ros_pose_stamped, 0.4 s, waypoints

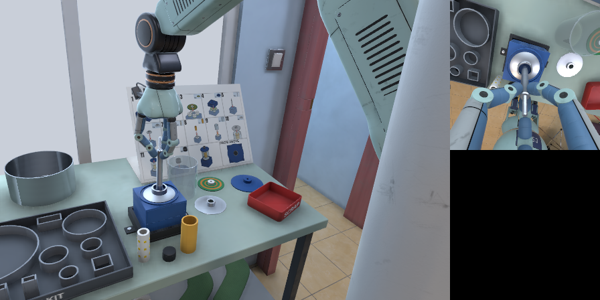R 500 173 202, 0 0 -100, -18 -98 0, 8, tips 0 -12 146, 10 6 146, -10 6 146. Camera -107 358 503, 79 -46 -41, -46 -88 10
pose: {position: {x: 0.5005, y: 0.1730, z: 0.2023}, orientation: {x: 0.996, y: -0.090, z: -0.002, w: 0.002}}
gripper: {position: 0.0080}
thumb: {thumb_x: 0.0000, thumb_y: -0.0122, thumb_z: 0.1459}
index: {index_x: 0.0102, index_y: 0.0058, index_z: 0.1461}
middle: {middle_x: -0.0103, middle_y: 0.0060, middle_z: 0.1457}

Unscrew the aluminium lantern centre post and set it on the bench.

pose: {position: {x: 0.5000, y: 0.1728, z: 0.2029}, orientation: {x: 0.923, y: 0.385, z: 0.000, w: 0.000}}
gripper: {position: 0.0113}
thumb: {thumb_x: 0.0000, thumb_y: 0.0077, thumb_z: 0.1339}
index: {index_x: -0.0148, index_y: -0.0092, index_z: 0.1271}
middle: {middle_x: 0.0137, middle_y: -0.0080, middle_z: 0.1277}
